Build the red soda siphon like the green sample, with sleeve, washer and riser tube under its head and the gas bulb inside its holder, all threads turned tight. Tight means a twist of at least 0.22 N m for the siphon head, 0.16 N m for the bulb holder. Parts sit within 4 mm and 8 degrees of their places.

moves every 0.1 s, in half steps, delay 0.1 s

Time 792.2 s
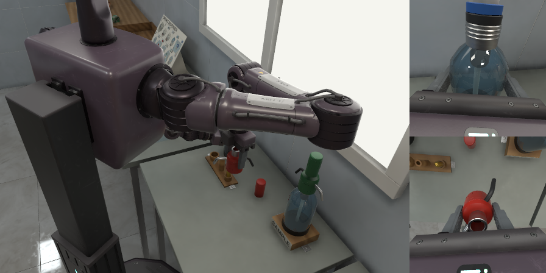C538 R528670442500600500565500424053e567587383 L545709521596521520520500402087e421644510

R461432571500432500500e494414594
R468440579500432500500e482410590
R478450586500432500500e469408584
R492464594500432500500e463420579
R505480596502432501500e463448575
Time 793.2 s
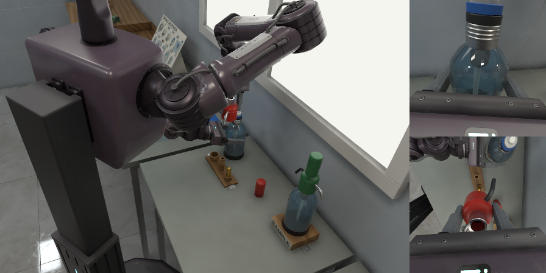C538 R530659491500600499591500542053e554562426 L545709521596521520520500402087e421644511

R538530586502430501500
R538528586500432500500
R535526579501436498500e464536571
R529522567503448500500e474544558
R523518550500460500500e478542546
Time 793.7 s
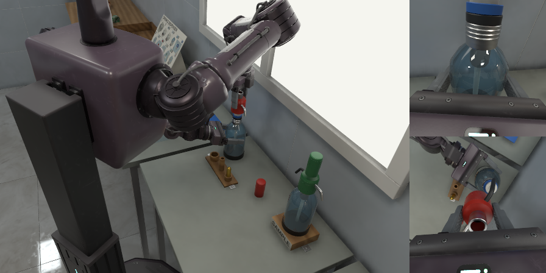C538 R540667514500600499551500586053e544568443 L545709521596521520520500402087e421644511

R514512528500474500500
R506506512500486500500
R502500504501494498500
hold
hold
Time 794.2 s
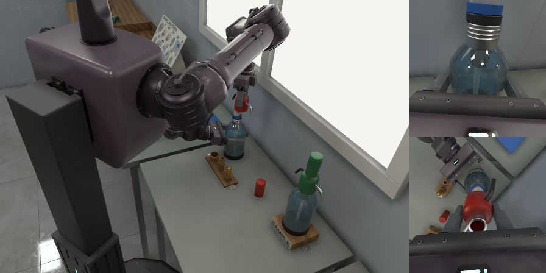C538 R542669519501600499539500592053e542571448 L545709521596521520520500402087e421644510

hold
hold
hold
R498498493
hold
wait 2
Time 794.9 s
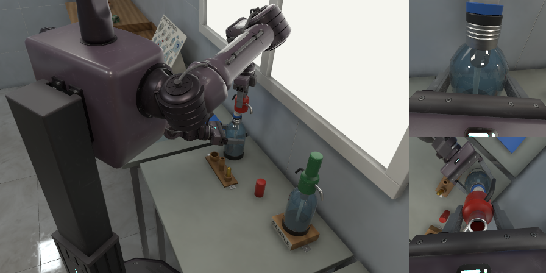C538 R542669518501600499539500592053e542571447 L545709521596521520520500402087e421644510

R496498499
R492502501
R489504502
R489504502
R489504502
R489504502
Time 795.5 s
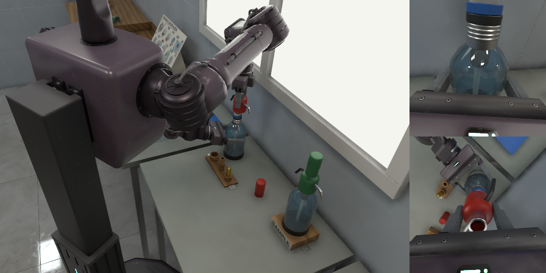C538 R540670519501600499539500592053e541572449 L545709521596521520520500402087e421644510

R492506501
R494508498
R495508496
R497508498
R497508498
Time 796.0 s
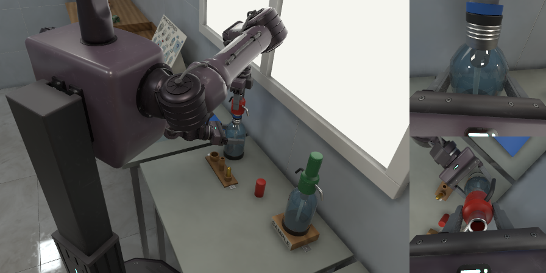C538 R539673520501600500539500592053e541573450 L545709521596521520520500402087e421644510

R497508498
R497508498
R498508496
R498508496
R498508499
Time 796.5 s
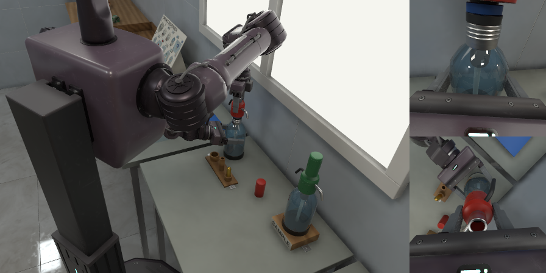C538 R539676520501600499539500592053e541575450 L545709521596521520520500402087e421644510

R498508499
R497508498
R497508498
R497508498
R497508498e501522506
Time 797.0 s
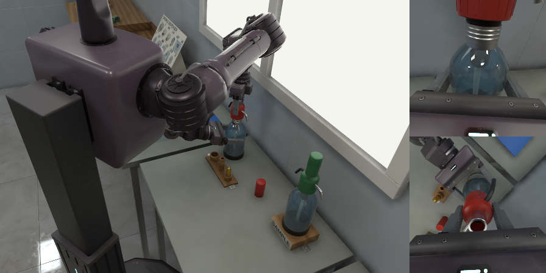C538 R539679520501600499539500592053e541577451 L545709521596521520520500402087e421644510

R498508496
R498510496
R497508498
R497496498
hold
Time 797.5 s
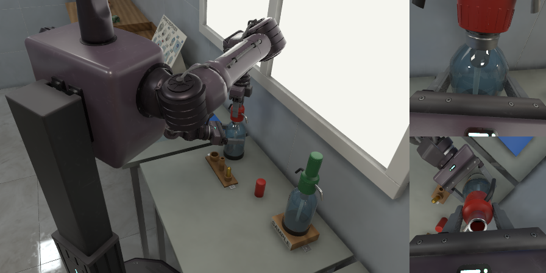C538 R539681520501600500539500592053e542579451 L545709521596521520520500402087e421644510

hold
hold
hold
hold
R497496498500522500500
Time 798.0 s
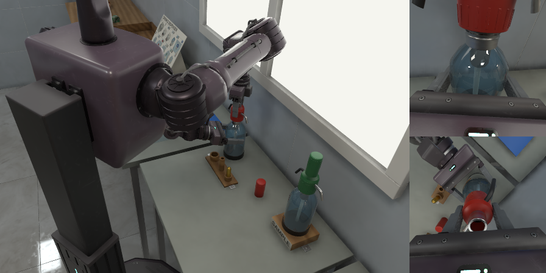C538 R539681520501600499539500592053e542579451 L545709521596521520520500402087e421644510

R497498498500548500500
R497498498500574500500
R498498496502594501500
R498498496502602501500
R498498499500604500500
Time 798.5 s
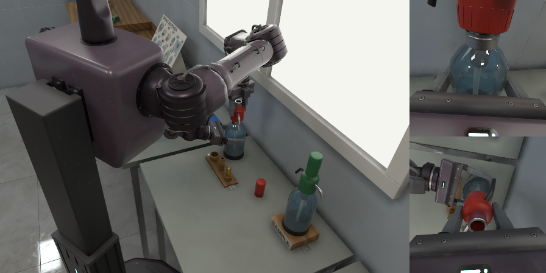C538 R539681520500600500590500544053e544585450 L545709521596521520520500402087e421644510

R497498498500606500500
R497498498500606500500e496514505 L497494498
R498498496500604500500
R497498498500604500500e491504508
R497498498500606500500e491498508
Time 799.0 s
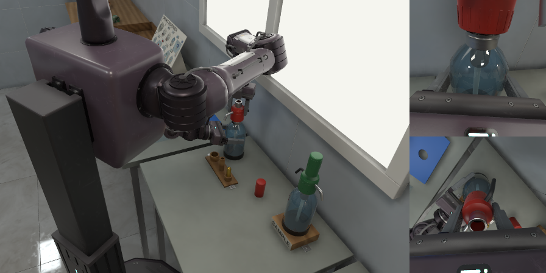C538 R539681520500600499585500448053e545588449 L545709521596521520520500402087e421644511

R497498498501606498500
R498498496500604497500e491504508
R500498497500604500500e492498507
R498498496500604500500e492500507
R498498496498606499500e490506510
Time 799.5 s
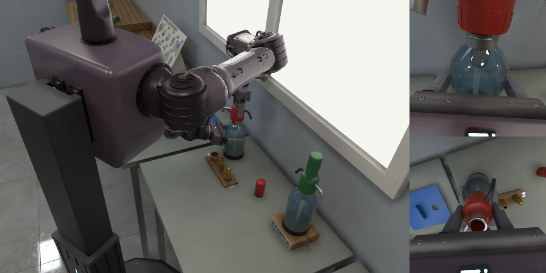C538 R539681520500600500503500400053e545588449 L545709521596521520520500402087e421644511

R498498496498606499500e490504510
R498498496498606499500e490502510
R498498496500606500500e492500507
R498498496500606500500
R498498496498604499500e490504510
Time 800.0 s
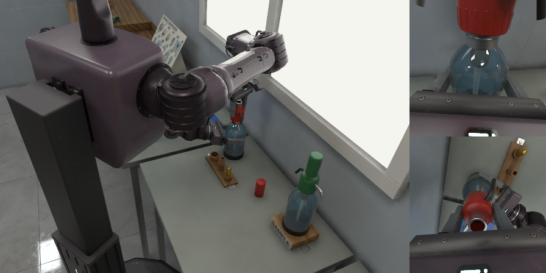C538 R539681520500600500417500444053e545589449 L545709521596521520520500402087e421644511

R498498496500604500500
R498498496500606500500e492502507
R498498496500606500500e491498508
R498498496500606500500
R498498496500602500500e492516507
